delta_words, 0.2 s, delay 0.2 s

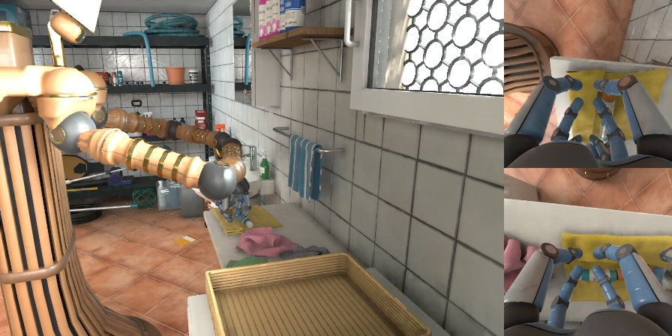R -82 559 1374, 0 100 0, 43 0 90, 34, tips 0 -27 178, 27 0 178, 0 27 178, -27 0 178. L -134 560 1538, -1 100 0, 43 0 90, 36, tips 0 29 179, 28 0 179, 0 -27 179, -28 0 179. Base. Camera 611, 0 25 97, 100 1 0

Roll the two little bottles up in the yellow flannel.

R left 2 down 19 away 1 tipaway 0 open 1i501500500m500501500r500500500 L left 2 down 20 near 1 open 1t500499500i500500500m500499501r500500500
